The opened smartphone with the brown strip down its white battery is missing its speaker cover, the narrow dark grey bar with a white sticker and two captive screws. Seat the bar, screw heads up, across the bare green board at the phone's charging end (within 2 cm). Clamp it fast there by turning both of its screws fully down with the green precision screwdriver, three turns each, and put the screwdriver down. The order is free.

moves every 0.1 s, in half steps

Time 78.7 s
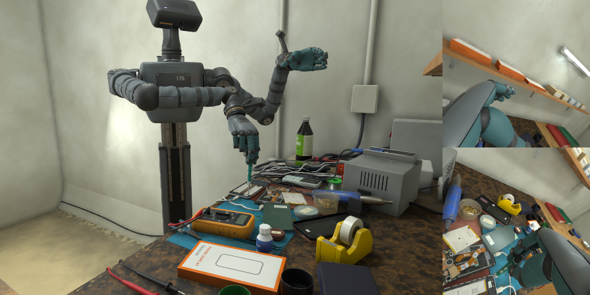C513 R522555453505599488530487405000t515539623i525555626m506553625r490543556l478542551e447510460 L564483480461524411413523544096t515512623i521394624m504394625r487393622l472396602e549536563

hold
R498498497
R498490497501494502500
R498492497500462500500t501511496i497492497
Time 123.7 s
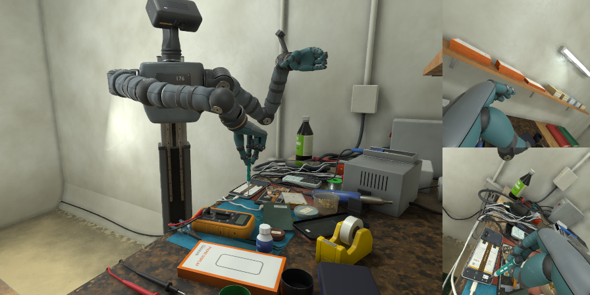C513 R521555453509599511567486573000t514539624i525555626m505553625r490543556l478542551e449507460 L564483480461524411413523544096t515512623i521394624m504394625r487393622l472396602e549536564

Rt501510497m500496498
Rt501512496i497493497m500495497
Rt501513496i497492497
R502508493500502500500t501514495i497491496m500494497
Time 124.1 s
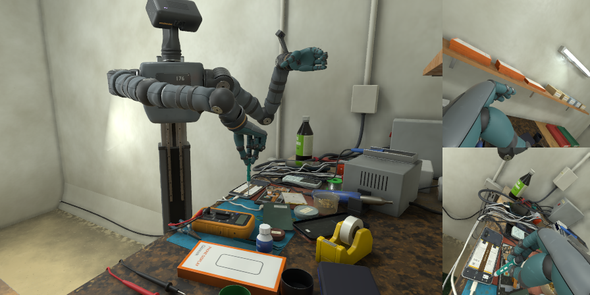C513 R521555453509599511567486573000t514539624i524556626m506553625r490543556l478542551e450507460 L564483480461524411413523544096t515512623i521394624m504394625r487393622l472396602e549536564

R501508494498518501500
R498508494498534501500t501513495
R496508495500542500500
R498508497502552499500e428486465
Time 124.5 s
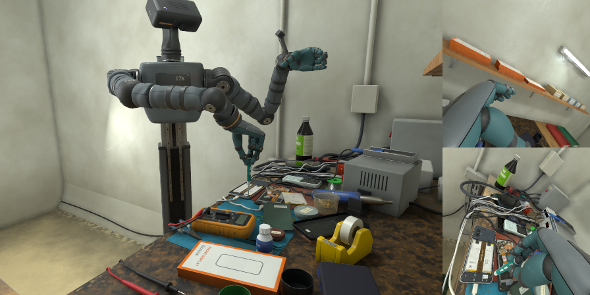C513 R521555452511599508584487553000t514539624i524555626m506553625r490543556l478542551e438508454 L563483480461524411413523544096t515512623i521394624m504394625r487393622l472396602e549536564

R499508498501560502500e435468471
R498508501501562502500e449448479
R500506500502560499500e469428489
R499506498502550499500
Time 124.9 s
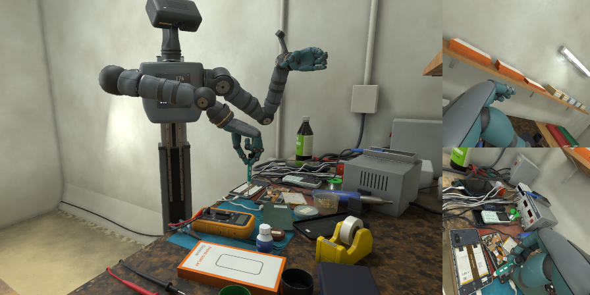C513 R521555453513599502598487512000t514539623i524556626m506553625r490543556l478542551e428498450 L564483480461524411413523544096t515512623i521394624m504394625r487393622l472396602e549536564

R497508500502540499500
R499508498500536500500
R498508497501534502500e523432520
R496508498501534502500e514468512
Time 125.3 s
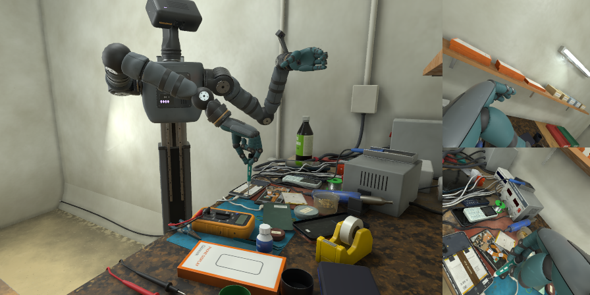C513 R521555453513599499598487486000t514539623i524556626m506553625r490543556l478542551e431484452 L564483480461524411413523544096t515512623i521394624m504394625r487393622l472396602e549536564

R499508498501534502500e504498502
R499508496501536502500e498524494
R499508496500544500500e497550490
R500508497500556500500e507566492
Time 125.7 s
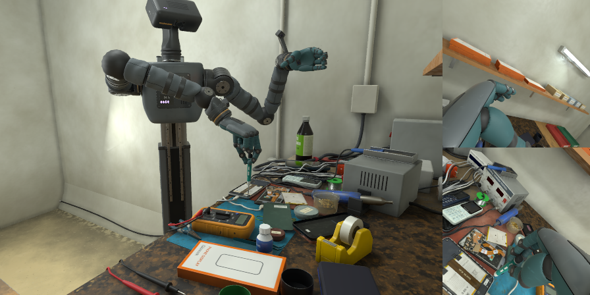C513 R521555453512599495589487457000t514539623i524556626m506553625r490543556l478542551e430488451 L564483480461524411413523544096t515512623i521394624m504394625r487393622l472396602e549536564

R502506499500562500500e520570500
R502506499500564500500e536568511 Le496506501
R502506499500564500500e546570520
R502506499500564500500e553568530
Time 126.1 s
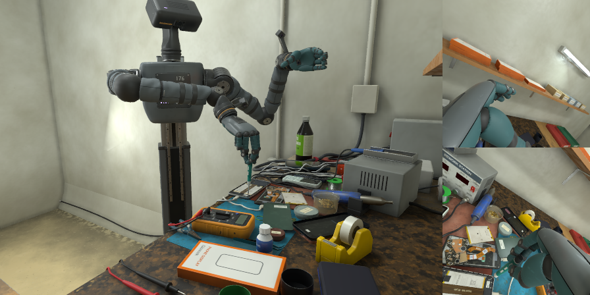C513 R521555453509599490560487421000t514539623i524556626m506553625r490543556l478542551e437503453 L564483480461524411413523544096t515512623i521394624m504394625r487393622l472396602e549536564

R499506498500564500500e558552536
R499508498501560502500
R499506498501538502500
R499506498500516500500
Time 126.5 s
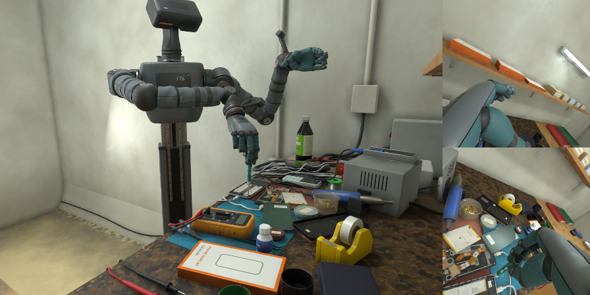C513 R521555453505599488530487405000t514539623i524556626m506553625r490543556l478542551e447510459 L564483481461524411413523544096t515512623i521394624m504394625r487393622l472396602e549536564

R498506497500504500500
hold
Rt500512496i498492497
R499500498t500510496m500494497
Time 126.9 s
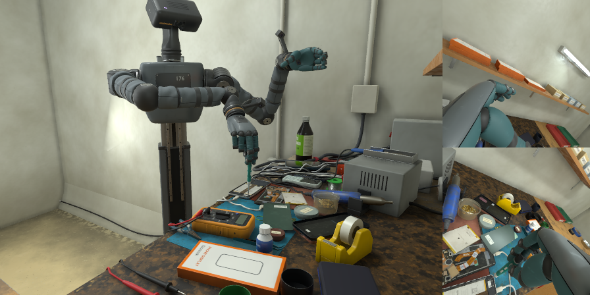C513 R521555453505599488529487405000t514539623i524556626m506553625r490543556l478542551e447510459 L564483480461524411413523544096t515512623i521394624m504394625r487393622l472396602e549536564

R499492498500496500500t500509497i498493498m500495498
R499490498500464500500t500507498i498494498m500496498
R498496497500426500500t499505499i499495499m500497499
R495500494500406500500i499495498
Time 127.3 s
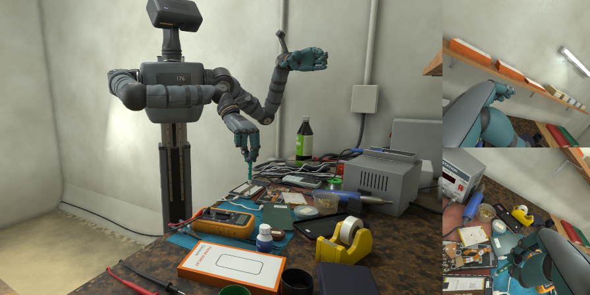C513 R521553453508599490561487422001t514538624i525556626m506553625r490543556l478542551e440510455 L564483480461524411413523544096t515512623i521394624m504394625r487393622l472396602e549536564

R495502494500404500500t500507497i499494498e422488467
R498502497500412500500t500509497m500496498e440484478
R499502498502422499500i498495498e458472484
R499502496502428499500t502509497i498494498
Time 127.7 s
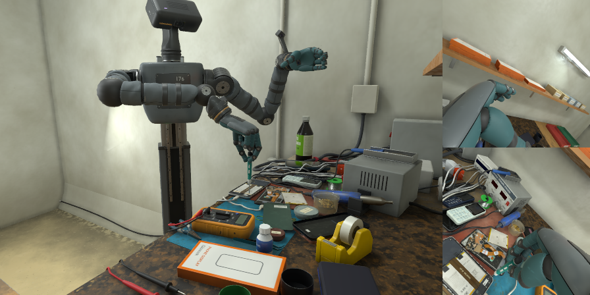C513 R521553453512599497596487474001t514538624i525555626m506553625r490543556l478542551e426506449 L564483480461524411413523544096t515512623i521394624m504394625r487393622l472396602e549536564

R500502493500434500500
R500502493500438500500
R498502494500440500500
R499504496500436500500
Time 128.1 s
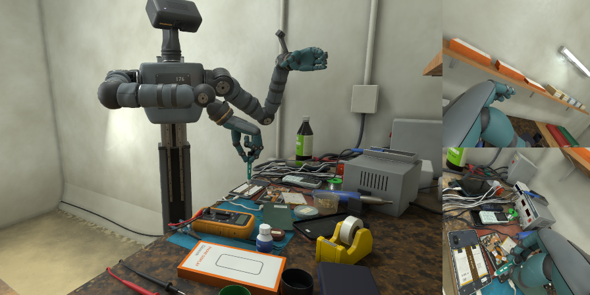C513 R521553453512599503597488519001t515539624i525556626m506553625r490543556l478542551e426508450 L564483480461524411413523544096t515512623i521394624m504394625r487393622l472396602e549536564

R501504494500432500500e543516517
R502504496502438499500e552496518
R500502497500464497500
R499504496t500508497
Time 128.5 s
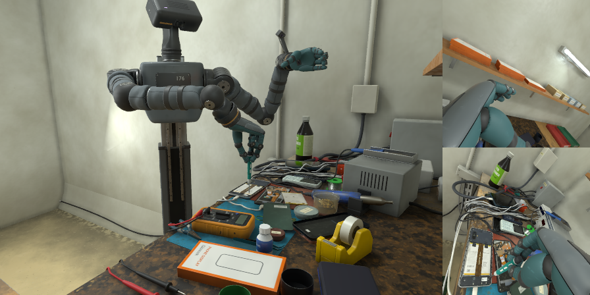C513 R521553453511599508584487552001t515539624i525556626m506553625r490543556l478542551e436510453 L564483480461524411413523544096t515512623i521394624m504394625r487393622l472396602e549536564

Rt500505498i498494498m500498499
Rl500500501
Ri498495498r500500501
Rl501499501
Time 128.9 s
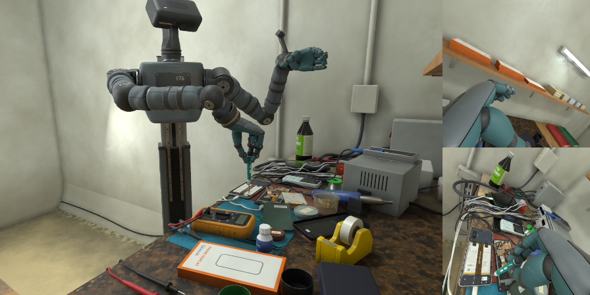C513 R521553453511599508585487552001t515538624i525555626m506553625r490543557l478542551e435510453 L564483480461524411413523544096t515512623i521394624m504394625r487393622l472396602e549536564

R499502496
hold
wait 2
R499506496
R499508496
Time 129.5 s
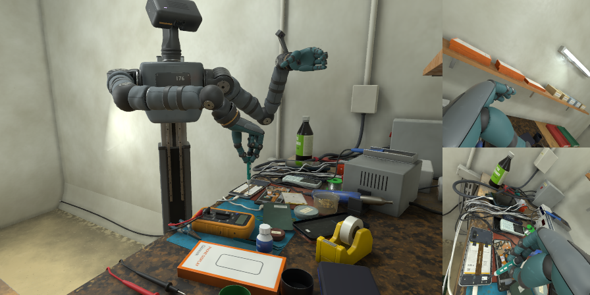C513 R521554453511599507585487552001t515538624i524555626m506553625r490543557l479541552e435510453 L564483480461524411413523544096t515512623i521394624m504394625r487393622l472396602e549536564

R499512496
R499512496
Rt499506498
R499506496
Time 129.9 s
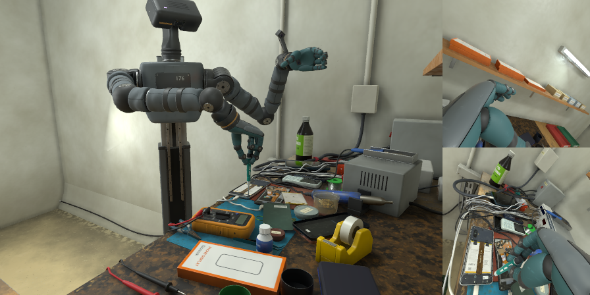C513 R521555453511599507585487552001t515538624i524555626m506553625r490543557l479541552e435511453 L564483480461524411413523544096t515512623i521394624m504394625r487393622l472396602e549536564

Rt499507498
Rt500508498i498494498m500497499r500500499
R499506496500504500500t500509498l500501499
R499506496498528501500
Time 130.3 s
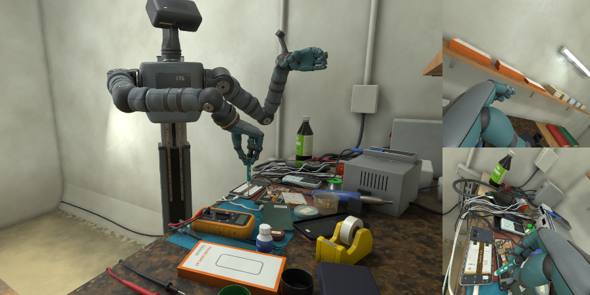C513 R521555453511599507585487551001t514539624i524556626m506553625r490543557l479541552e435511453 L564483480461524411413523544096t515512623i521394624m504394625r487393622l472396602e549536564

R498506497500554503500
R497506500500562500500t500508497
R498506501502558499500e463450485
R498508501502554499500e478454491
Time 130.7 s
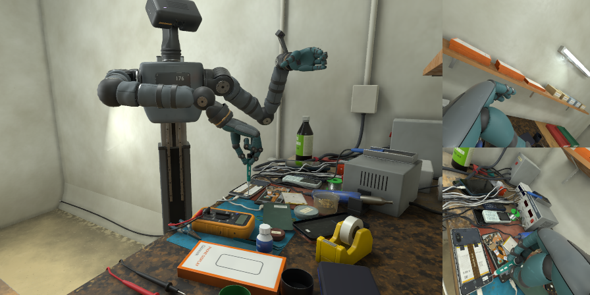C513 R520555453512599502598487512001t514539624i524556626m506553625r490543556l478542551e426505449 L564483480461524411413523544096t515512623i521394624m504394625r487393622l472396602e549536564

R497508500502554499500e492480496
R498508501502554499500e497510500
R499508498500560500500e511522504
R500506497500566500500e526516508
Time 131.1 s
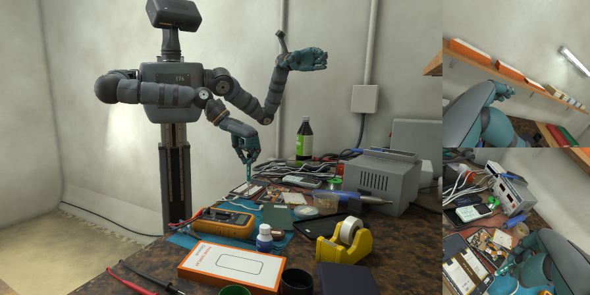C513 R520555453513599497595487471001t514539624i524556626m506553625r490543556l478542551e425505449 L564483480461524411413523544096t515512623i521394624m504394625r487393622l472396602e549535564

R502506499500570500500
R502506499500570500500e550532520
R502506499500570500500
R502506499500572500500
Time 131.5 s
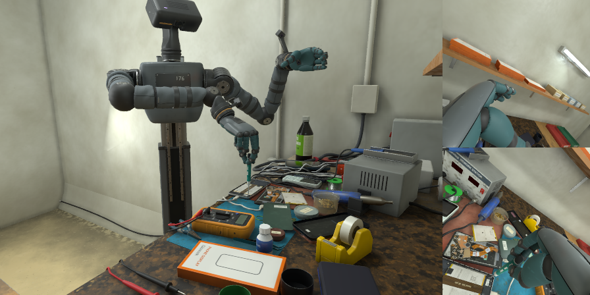C513 R521555453510599491568487428001t514539624i524556626m506553625r490543556l478542551e434510453 L564483480461524411413523544096t515512623i521394624m504394625r487393622l472396602e549536564

R502506499500570500500
R500506500500566500500
R500506500500544500500
R499506498500518500500
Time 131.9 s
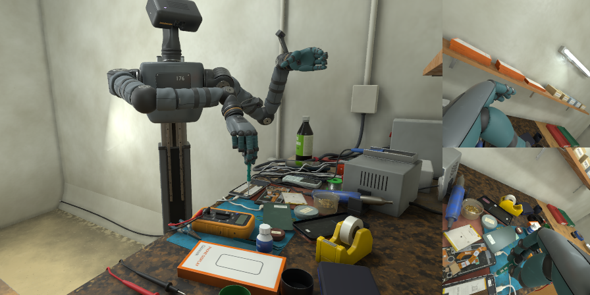C513 R521555454505599487531486406001t514539624i524556626m506553625r490543556l478542551e446512459 L564483480461524411413523544096t515512623i521394624m504394625r487393622l472396602e549536564

hold
hold
R499498498
R500490497500494500500
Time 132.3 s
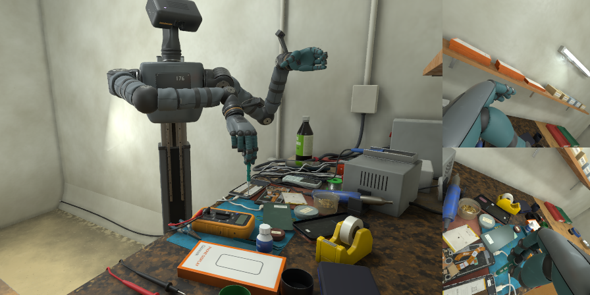C513 R521554454505599487529487405001t514539624i524556626m506553625r490543556l478542551e447512459 L564483480461524411413523544096t515512623i521394624m504394625r487393622l472396602e549535564

R500490497500460500500t499506498i499494498
R498496494501424502500t499504499i499495499m500497499e431486459
R494500492503406500500t499505498i499495498l500500501
R494502495502404499500t499507498m500497498
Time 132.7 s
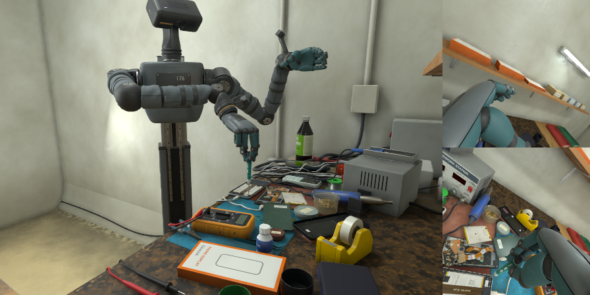C513 R521553453509599492569488429001t514538624i525555626m506553625r490543556l478542551e434510453 L564483480461524411413523544096t515512623i521394624m504394625r487393622l472396602e549535564

R498502497502412499500t499508497e440484478
R500502497500422500500t502509497i498494498m500496498e463468485
R501502494502430499500l500500499
R500500493502436499500
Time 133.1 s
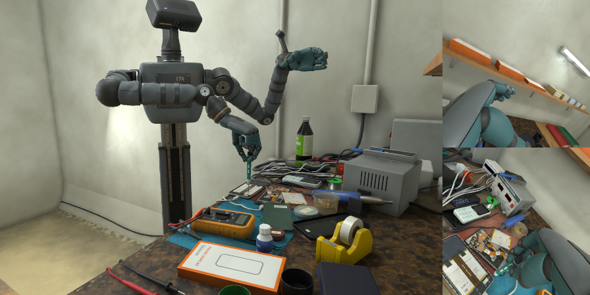C513 R521553453512599499597488481001t514539624i525556626m506553625r490543556l478542551e425506449 L564483480461524411413523544096t515512623i521394624m504394625r487393622l472396602e549536564

R498500491500438497500
R500502493499438498500
R501504494500434500500
R501504494500432500500e548512516
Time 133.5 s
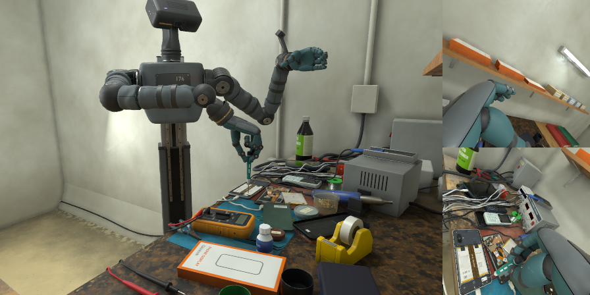C513 R520553452512599505596488527001t515539624i525556626m506553625r490543556l478542551e428510451 L564483480461524411413523544096t515512623i521394624m504394625r487393622l472396602e549536564

R500504497499440498500e549494515
R500504497499466498500
hold
R500502493500500500500t500505498i498495498m501498499
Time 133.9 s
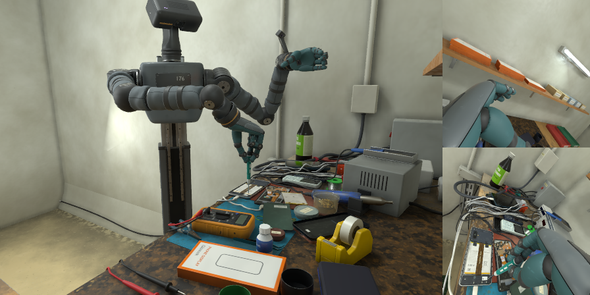C513 R521553453511599508584487552001t515539624i525556626m506553625r490543556l478542551e436510453 L564483480461524411413523544096t515512623i521394624m504394625r487393622l472396602e549536564

Rl501500501
hold
R500504497m500498499r499500501l501499501
R500508497
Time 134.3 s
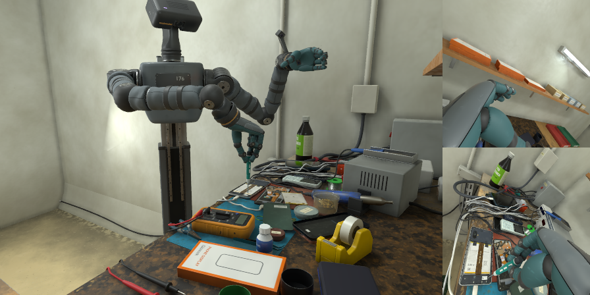C513 R521553453510599508584487552002t515538624i524556626m506553625r490543557l478542552e436510453 L564483480461524411413523544096t515512623i521394624m504394625r487393622l472396602e549536564

R499512496
R501512494
R501512494
hold
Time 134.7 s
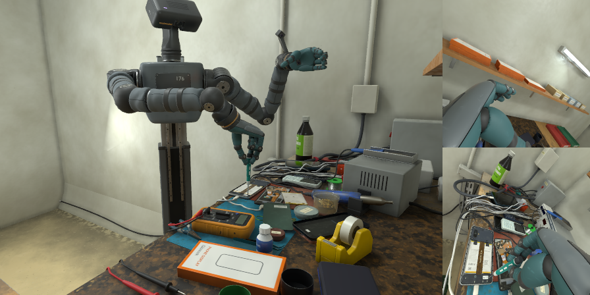C513 R521555453510599508585487552002t515538624i524556626m506553625r489543557l478541552e436511453 L564483480461524411413523544096t515512623i521394624m504394625r487393622l472396602e549536564

hold
R499500496t500507498
R499496496t500508498i499494498m500497499r500500499
R501492494t500507498i499495498m500498499l500501499
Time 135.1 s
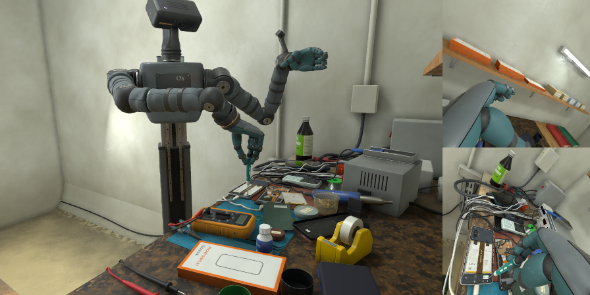C513 R521554453510599508585487552002t515538624i524556626m506553625r490543557l478541552e436511453 L564483480461524411413523544096t515512623i521394624m504394625r487393622l472396602e549536564

R502494496t500506499i499495499
R500498497l501500500
Rr500500501l501500501
hold
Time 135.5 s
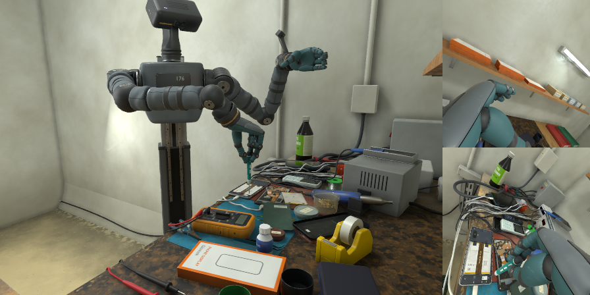C513 R521553453510599508585487552002t515538624i525556626m506553625r490543557l479541552e436510453 L564483480461524411413523544096t515512623i521394624m504394625r487393622l472396602e549536564

hold
R499506496
R496508495
R496512495
